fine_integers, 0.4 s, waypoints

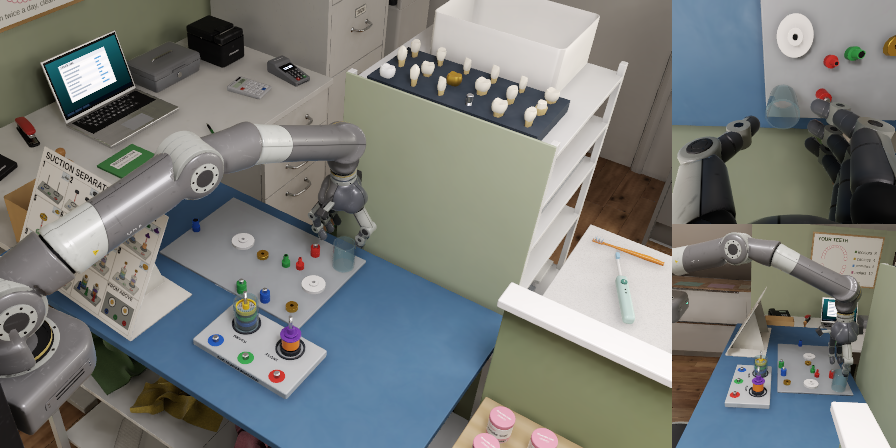R 786 -297 114, 11 -2 -99, 17 99 0, 65, tips 0 -45 176, 30 43 178, 0 43 178, -30 43 178. Base. Camera -502 -842 1274, 71 31 -63, 44 -90 4
78571,-29735,11450,2510,30169,-103,6522,0,-4531,17594,3034,4336,17812,0,4321,17798,-3034,4307,17815,0,0,0

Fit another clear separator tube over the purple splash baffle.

78523,-29817,6951,2511,30153,-104,6577,0,-4571,17597,3034,4321,17849,0,4331,17791,-3034,4310,17824,6,-3,4
